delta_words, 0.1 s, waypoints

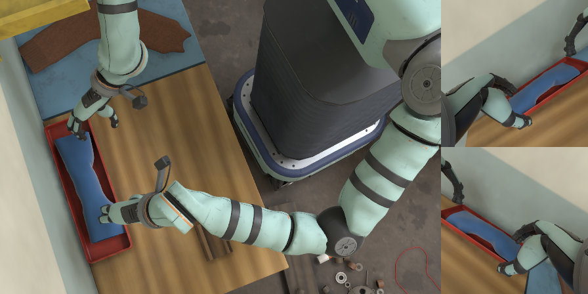R -249 1062 263, 6 95 -31, -93 -6 -36, 53, tips 13 6 105, 18 72 105, 4 72 105. L -190 1062 111, -16 95 26, 93 6 36, 53, tips 13 -6 105, 18 -72 106, 4 -72 105. Base. Camera 1174, 0 98 21, 100 0 0

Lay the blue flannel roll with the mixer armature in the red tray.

R right 11 up 5 away 17 tipaway 3 tipright 1 open 1t501499500i500500500m500500500 L right 19 up 5 near 5 tipnear 1 tipright 3 open 1t500500500m500500500 B500500500
